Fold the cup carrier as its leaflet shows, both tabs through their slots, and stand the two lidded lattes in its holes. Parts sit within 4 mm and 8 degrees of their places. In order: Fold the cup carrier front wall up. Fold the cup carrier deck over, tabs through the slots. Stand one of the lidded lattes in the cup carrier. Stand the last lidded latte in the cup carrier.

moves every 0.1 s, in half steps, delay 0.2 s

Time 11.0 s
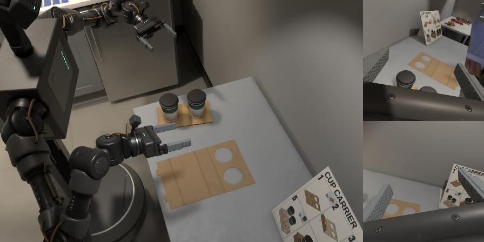C552 R486717407591519536541458419110e408736332 L466734531565516426425498434110e388762617

hold
R500506500 L500506500
R500518500e500520500 L500518500e500518500
R500532500e502534500 L500532500e502534500
R500538500e502538500 L500540500e504540501
R502530500e502530500 L500530500e502532500
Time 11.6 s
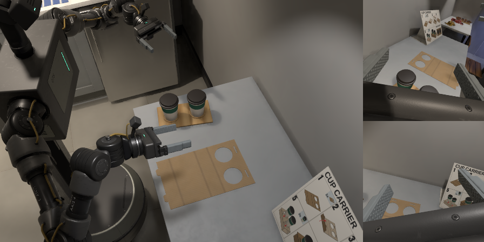C552 R486720407591519536541458419110e408738332 L466737531565516426425498434110e388764617

R500516500 L500514500e502516500
hold
L498500500
hold
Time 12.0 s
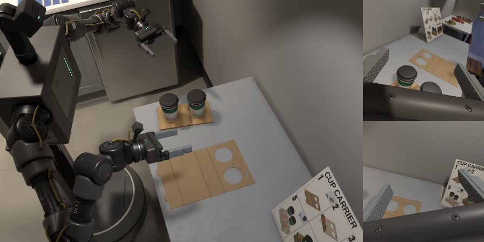C552 R486725407591519536541458419110e408744332 L466742531565516426425498434110e389771617

hold
R498514498502502502500 L501512486502502500500
R497530493503502507494 L501526467502502500496
R498546489502504511500 L499540445504504503500
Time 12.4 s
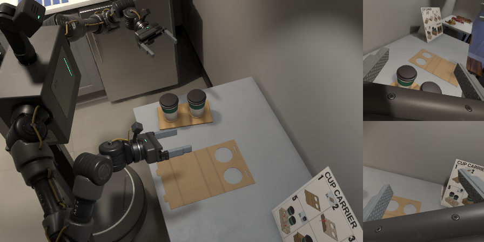C552 R486725407591519536541458419110e408744332 L466742531565516426425498434110e388770617

R499558485503506513490 L499550426505506503496
R499568485505506515500 L497554416505508503500
R497574483505506517494 L494554413505508505497
R495578483505508517500 L488552410505508505500
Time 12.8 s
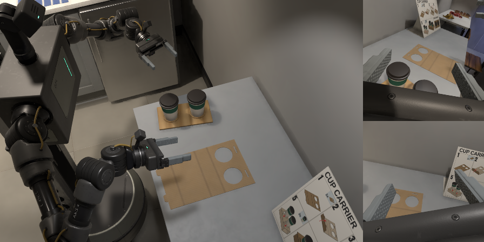C552 R486736405591526533541463417100e405747331 L466751518562519424423499436102e394777610

R493580484505508517494 L484552409507508506497
R491582484506508520500 L480552410507508506500
R489580485506508520494 L478550410507508504496
R484580488504508519500 L474550409507508504500
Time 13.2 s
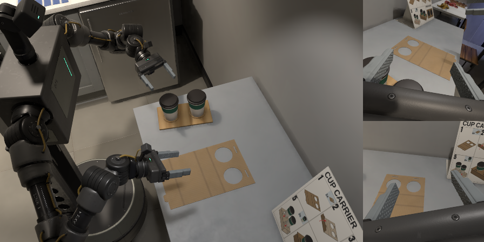C552 R485753402588536530541471413088e398753330 L463762499557525421419499441096e401786596

R479580492504506519495 L472550410507508506497
R477580493505506517500 L469550414509508506500
R473578494505508517494 L465552413509508506496
R470574498505508517500 L464552417509510506500
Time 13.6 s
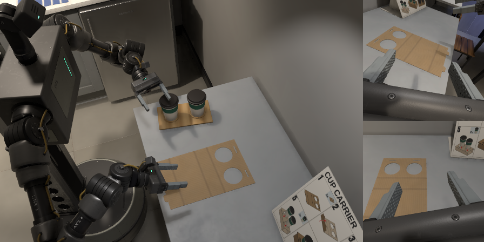C552 R481770399584547527540480410077e393757330 L458773480551531420416499446089e405794579

R465574501505506517494 L462556417509510508496
R462574504505506515500 L463558421511510508500
R460570508505506515493 L463560423511510506496e475528425
R459568510503506515500 L465564423511510506500
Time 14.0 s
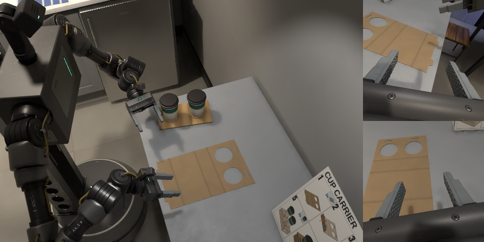C552 R475786399579556524537488408065e387762330 L450785462544538419412498452081e404801563

R459562510503506515494 L467568424511512508497
R463556511503506515500 L476568430512512509500
R467550510503506513494 L486564438511510508500
R476540507503506513500 L493548454509506506500
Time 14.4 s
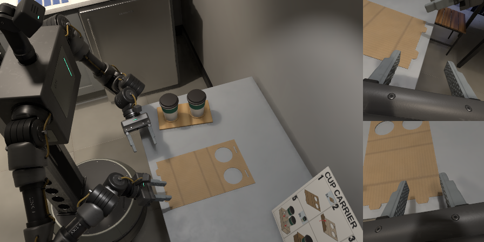C552 R466799401574564523533495406052e381768332 L443798446535547419409497459074e398806548

R483528505504504511500 L496532469505504503500
R491514502501502506500 L501514486
L501506496502502500497
L500500502500500500497
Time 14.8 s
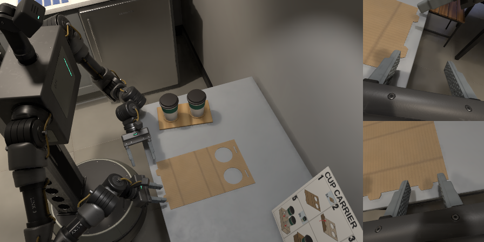C552 R462807402569569522530500405046e380770333 L442808436529553420407496463074e397807540

L502500502500500500500
hold
hold
hold
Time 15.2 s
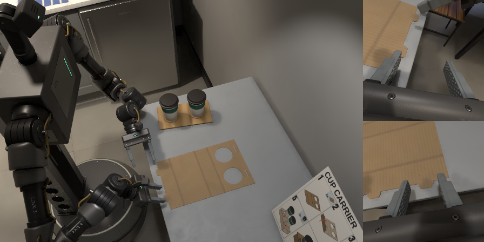C552 R461807402569569521530500405046e380770333 L442808436529553420407496463071e397807540

R505518503
R509538504
R511546504
R511542504
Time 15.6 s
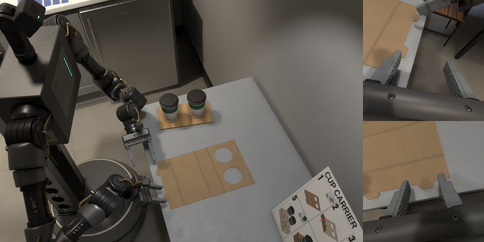C552 R462810403569570522530500405046e380771334 L442808436529553420407496463071e397807540

R509528504
R507516504
hold
L500500500
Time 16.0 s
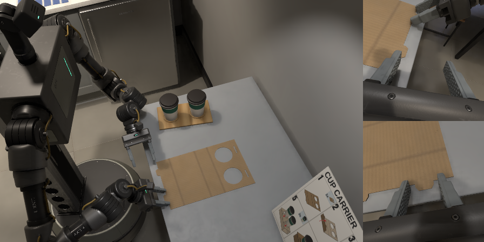C552 R464817403569569522530500405046e375780339 L442808436529553420407496463071e397807540

hold
hold
R508504502500500500496
R510502502
hold
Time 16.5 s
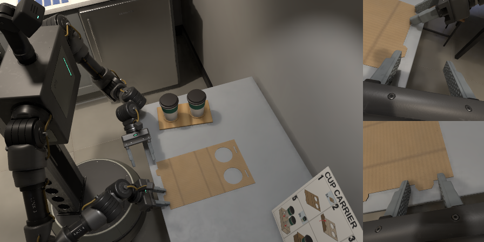C552 R464817403569569522530500405046e374780339 L442808436529553420407496463071e397807540

R507502504500502500496
hold
R504502503500500500496
hold
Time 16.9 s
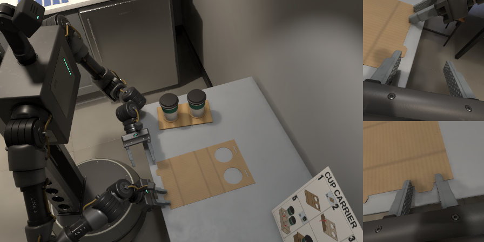C552 R465817404569569522530500405038e375780340 L442808436529553420407496463071e397807540

R502502500500500500496
hold
R502502502500500500496
hold
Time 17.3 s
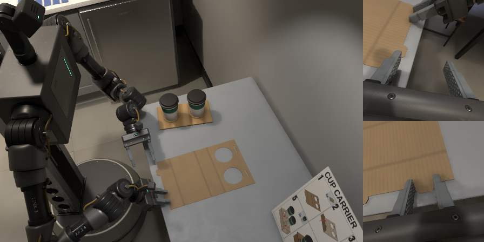C552 R465817404569569522530500405031e376780340 L442808436529553420407496463071e397807540

R500500500
R490498498
R478494497500498500500
R462494496500494500500 L500498500
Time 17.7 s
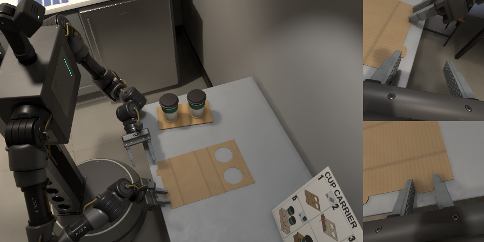C552 R465817404569569522530500405031e376781340 L442808436529553420407496463071e397807540

R452496496500492500500 L498496500
R450498496500494500500 L498494500
R452500494500494500500 L498494500
R464502497
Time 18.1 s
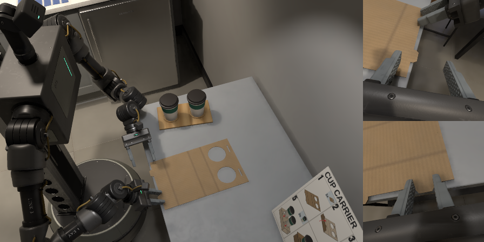C552 R458816403568569524533500406031e370777336 L442808436529553420407496463071e398807540

R476502497500498500500 L498496502
R488502500
hold
hold
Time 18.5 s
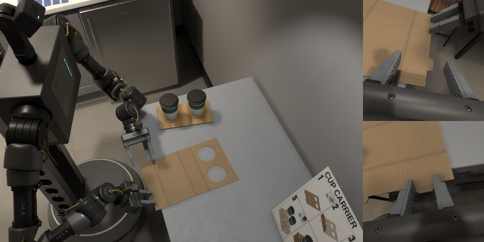C552 R450816402567569526536500407031e361774334 L441807436529553420407496463071e398806540

hold
R500500500500500500515 L504516491e486506491
L508532483e476510487
L508544481e473512490
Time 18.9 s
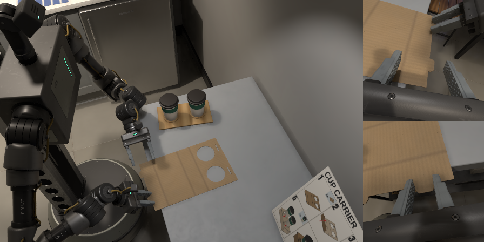C552 R450817402567570526536500407031e361774334 L442807436529553420407496463071e398806540

R496502499 L505542487e477510495
R481502494500498498500 L504534493
R465506493501498496500 L500522498
R451520510503500495500 L498512500
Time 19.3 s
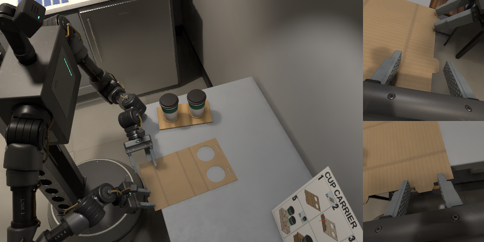C552 R449817402567569526536500407046e361774334 L443815433529553420407496464071e394808538

R449534536
R473538560
R503534572
R525516556
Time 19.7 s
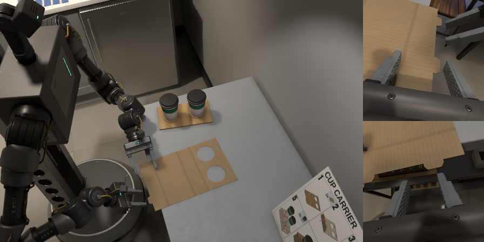C552 R440821405569567527537501407046e344780341 L443816432530552420407497464071e392809538

R530496533
R520480510
R508474502
R506470501
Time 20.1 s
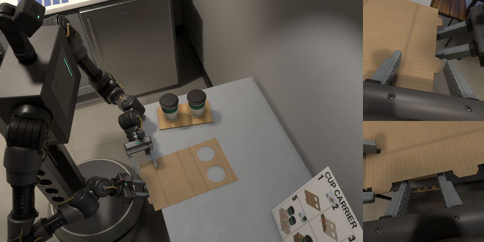C552 R443824416569567527536500407046e346793354 L443816433530552420407497463071e392809538

R509470504 L500510502501500504488
R513468507 L504510503
R517470508 L507510506501500504473
R519472508 L507510504
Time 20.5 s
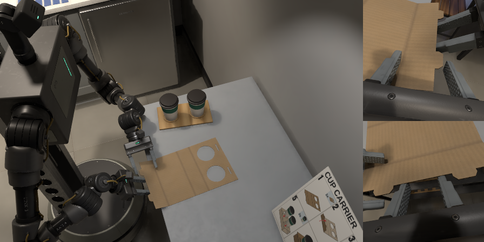C552 R445818417569567527536500407046e355789347 L443816433530552420407497463068e392809538

R521478508 L507510504503502505481
R521482508 L513512507
R521486506 L515514507502502502490
R521490506 L515512505502502500484
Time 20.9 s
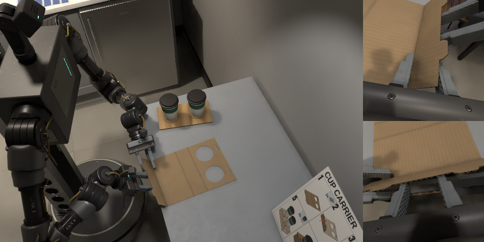C552 R449812418569567527536500407046e369783341 L446816434530552420407497463029e394808539

R517494506 L515512507504500499476
R511498504500500500500 L513512507504500499500
R508498502 L511512506504500499500
hold
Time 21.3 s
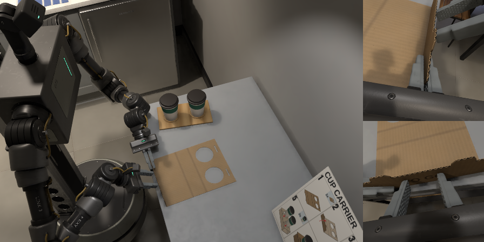C552 R452810419569567527536500407046e379780340 L449816435531552420407499463002e396807540

hold
hold
L505512503
R502502500
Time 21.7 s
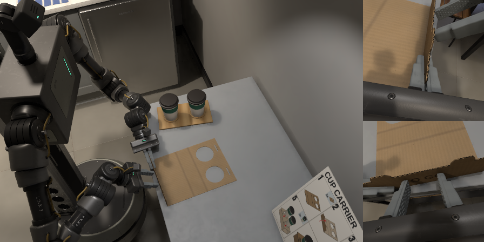C552 R453810420569567527536500407046e381779340 L450816435531552420407500464001e396807540

hold
R504502501
hold
hold
hold
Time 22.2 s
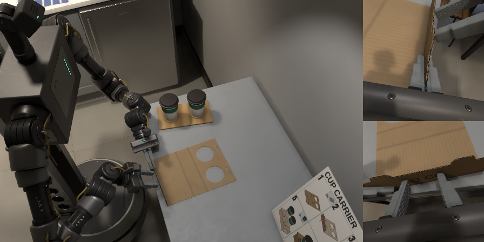C552 R453810420569567527536500407046e381779340 L450816435531552420407500464001e397807540

R500482502500488502500
R496466501497480504500
R498468498497482504500e554424466
R498482500499488504500e534442476
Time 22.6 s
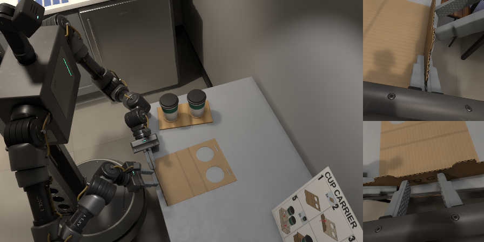C552 R453808420567567530541500409046e384777338 L450816435531552420407500464001e397807540

R498486500499490504500e528450481
R501486504500490502500e534440483
R503486507500490502500e539424480
R502488498498492502500e535414479
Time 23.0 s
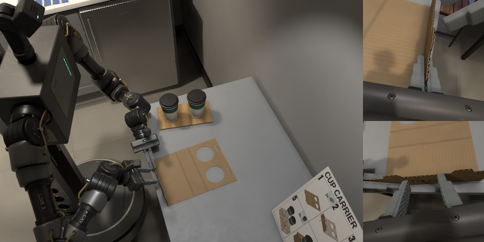C552 R452803420563569535549500413046e393763333 L450816435531552420407500464001e397807540

R498488498499492504500e532414482
R497488504499490504500e537416491
R500488502499490504500e536414495
R509486498497492505500e540416502
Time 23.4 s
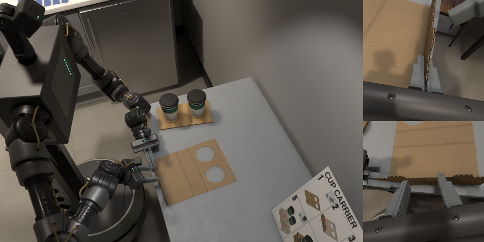C552 R452800421560570538554500416046e400747329 L450816435531552420407500464001e397807540

R528478504494492511500e563422523
R552476517490494518500e594424550
R578484527485502523500
R595496534480510527500
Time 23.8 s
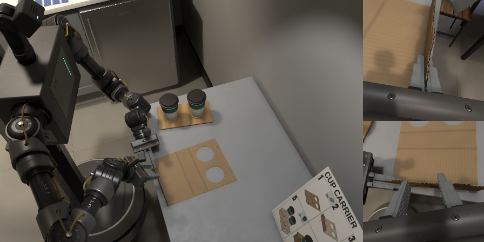C552 R455796421554574540560500420046e410730330 L450816435531552420407500464001e397807540

R600504537480516528500
R600512537482516529500
R599522537482516527500
R595534536482516527497e575490622
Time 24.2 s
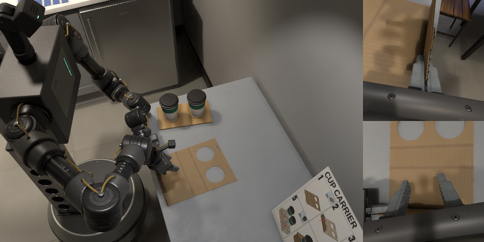C552 R474796428540588526553501415046e434717349 L450816435531552420407500464001e397807540

R591548535484516527500e566502626
R585554534486514526500
R577556530489512524500
R563550523490510520500
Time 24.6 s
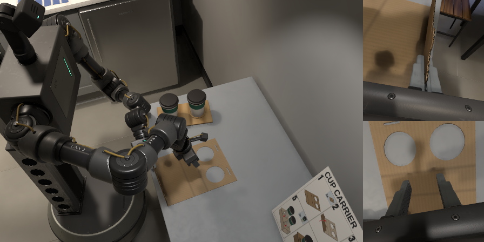C552 R494803436523597512543501410043e450714374 L450816435531552420407500464001e397807540

R545538518491508514500
R530524512494506507500
R513514505
R504506499500500500500
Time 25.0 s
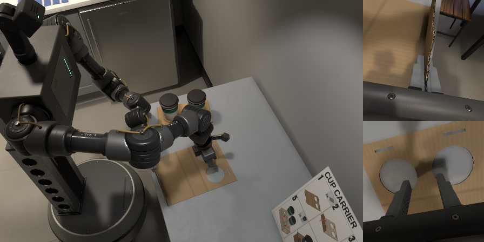C552 R506812440510599504536500407043e457720397 L450816435531552420407500464001e397807540

hold
hold
R502514498496500507500
R503524496495500515500
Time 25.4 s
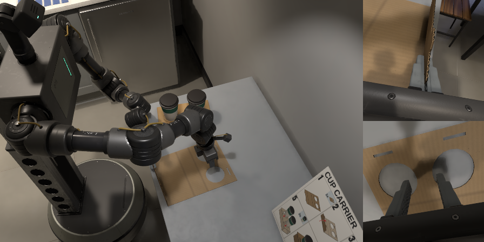C552 R507813440510599504536500407043e458721400 L450816435531552420407500464001e397807540

R502528498495500515500
R500524498496500509500
R500520498497500505500
R502514498
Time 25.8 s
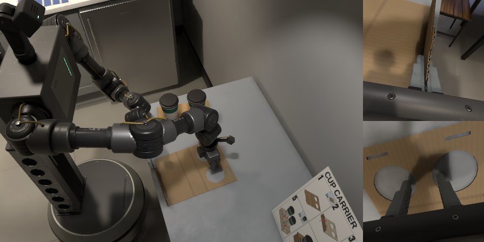C552 R507816440502600501536500407043e458724408 L450816435531552420407500464001e397807540

hold
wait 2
R502504500500500500496
hold
hold
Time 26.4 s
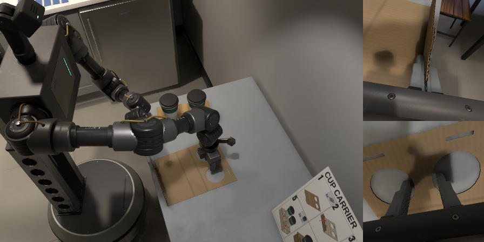C552 R507819440500600500536500407043e458726412 L450816435531552420407500464001e397807540

R500502500500500500496
hold
R502502498500500500496
hold
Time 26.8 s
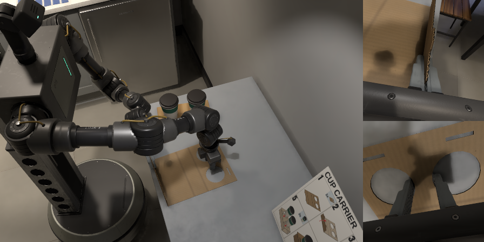C552 R507819440500600500536500407035e458726412 L450816435531552420407500464001e397807540

R502502498500500500496
hold
R502502500500500500496
R502502498500500498500
R500494498504500491500
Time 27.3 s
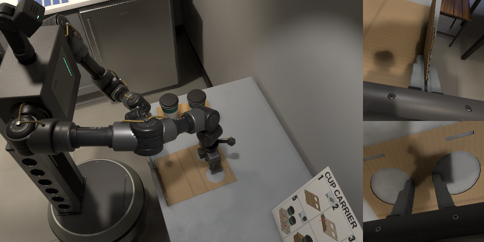C552 R507819440500600500536500407032e458726412 L450816435531552420407500464001e397807540

R500486498508500481500
R498478498512498474500
R495472497513498468500
R493470496515498468500
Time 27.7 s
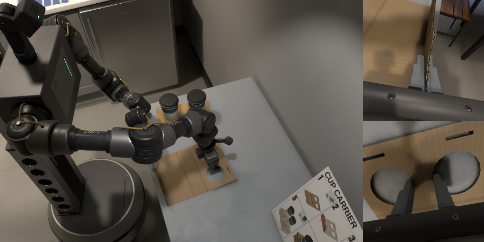C552 R507817440510599503536499407032e458724404 L450816435531552420407500464001e397807540

R491472496515498468500
R489472496514498470500
R487472495514500470500
R485474495514498470500
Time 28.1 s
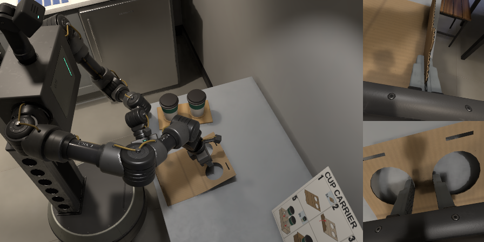C552 R506811439535593512536499407032e454722384 L450816435531552420407500464001e397807540

R483474494514498470500
R481476492513498468500
R479476492513498468500
R477478491512498470500
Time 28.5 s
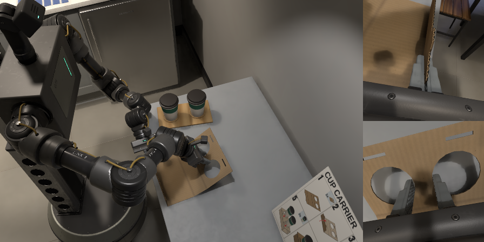C552 R504804439556580521536500407032e448724370 L450816435531552420407500464001e397807540

R477480491512498472500e460530445
R479484492512500474500e462532455
R483488492508500479510
R491496496504500489500
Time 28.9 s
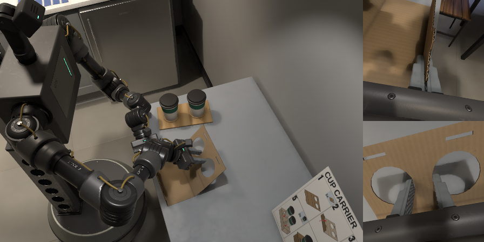C552 R499799437572563528536500407032e441729358 L450816435531552420407500464001e397807540

hold
R502500500
R504500501500498502504
R515496505498498510500
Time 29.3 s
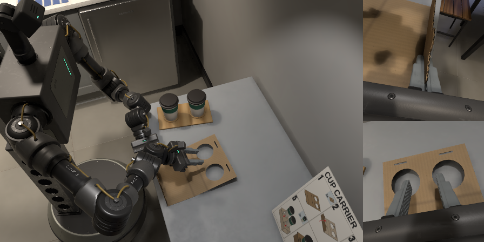C552 R498798436577557529536500407042e436734353 L450816435531552420407500464001e397807540

R528492512494500519506
R539488516488500528500
R545488518487500534503
R552488517486502536500
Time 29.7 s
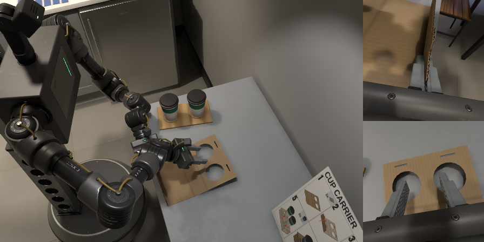C552 R501797438571564528537500407052e440729356 L450816435531552420407500464001e397807540

R552494517484502536500
R553498519485500534500
R553502519485500534500
R553506519487500534500
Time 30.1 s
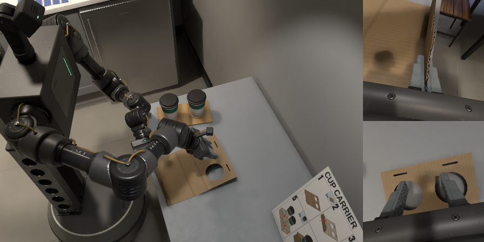C552 R512795442553582521536500407055e449718372 L450816435531552420407500464001e397807540

R551506521487500532500
R543504517488500526500
R534502513492502519500
R520502504496502509500
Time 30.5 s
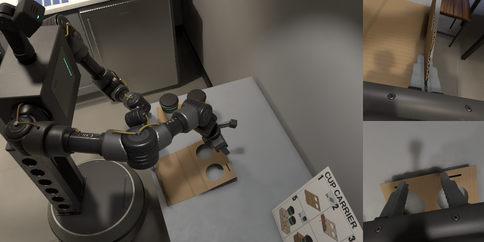C552 R522796446532594513537500407055e456715394 L450816435531552420407500464001e397807540

hold
hold
hold
R504516501
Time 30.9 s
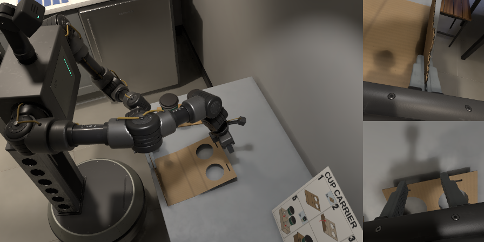C552 R525796447526596510536500407055e458715407 L450816435531552420407500464001e397807540

R508534502
R510554502
R512568502
R512574502
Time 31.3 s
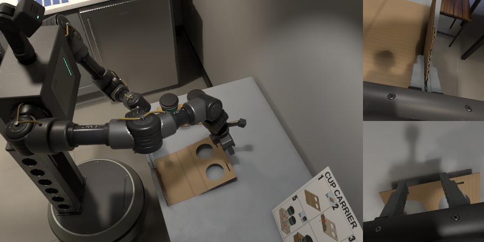C552 R526800447526596510536500407055e458717408 L450816435531552420407500464001e397807540

R512568502
R508552502
R506536501
R500518498
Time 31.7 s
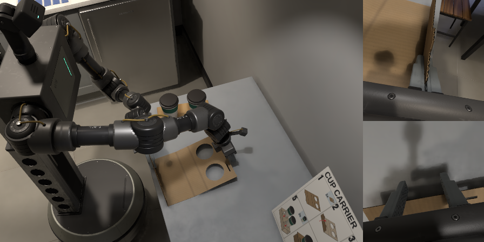C552 R528815448526596510536500407055e458727414 L450816435531552420407500464001e397807540

R495506497
R495494497
R493488496
R489480496
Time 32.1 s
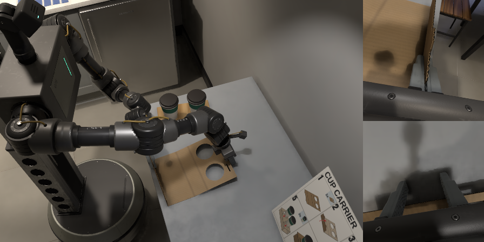C552 R528818447526596510536500407055e458730415 L450816435531552420407500464001e397807540

R485476495
R481472494500500502500
R477468491
R468456487
